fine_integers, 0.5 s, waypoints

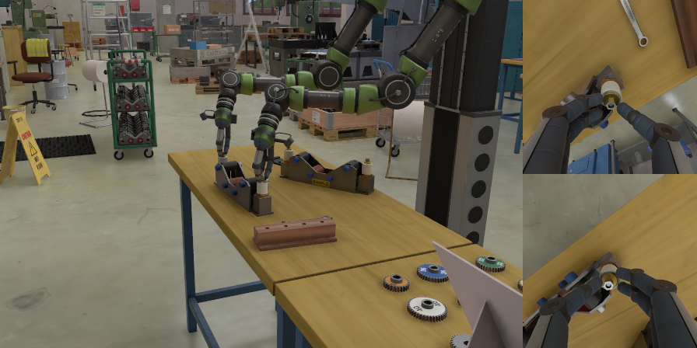R 646 -300 123, 8 -2 -100, -48 -87 -2, 19, tips 0 -19 146, 12 17 146, -12 18 147. L 617 7 123, 9 -5 -99, 67 75 2, 19, tips 0 18 145, 12 -18 147, -12 -17 147. Base. Camera 1147 1385 595, -34 -89 -30, -93 36 0
64646,-30039,12334,-30383,7870,-1340,1895,0,-1884,14565,1152,1685,14645,-1151,1757,14670,61700,693,12300,10839,28334,-236,1865,0,1843,14524,1152,-1775,14673,-1151,-1688,14661,0,0,0

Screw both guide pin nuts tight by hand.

64783,-29427,12439,-29728,-11270,-1171,1940,0,-1858,14557,1152,1719,14656,-1152,1772,14667,61916,1255,12435,-7597,29543,-951,1881,0,1843,14520,1152,-1762,14678,-1151,-1645,14635,-16,-6,-4
